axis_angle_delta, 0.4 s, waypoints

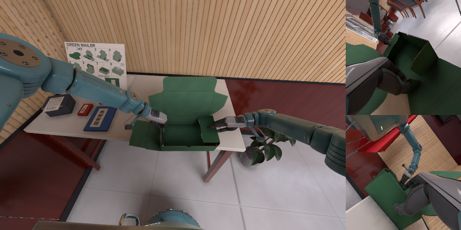R 509 -184 846, 10 63 -77, -15 77 61, 28, tips 15 22 124, 15 87 125, 6 44 74. L 523 85 838, 23 0 -97, -2 100 0, 0, tips 17 -41 123, 18 -53 124, 7 -45 62. Base. Head 3 49. Camera 146 4 1358, 66 3 -75, 5 -100 0

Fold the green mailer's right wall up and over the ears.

right position: 0.2 0.8 0.2; rotation: -1.00 -0.05 0.01 1.5; gripper: 2.4; thumb: 0.0 0.4 0.0; index: 0.0 -0.1 0.0; middle: 0.0 0.0 0.1
left position: 0.2 0.1 -0.3; rotation: 0.81 -0.19 0.55 0.2; thumb: 0.4 -1.6 -0.6; index: 0.2 1.8 -0.9; middle: 0.0 0.0 0.0
base: 0.0 0.0 0.0
head: 0.0 -0.1
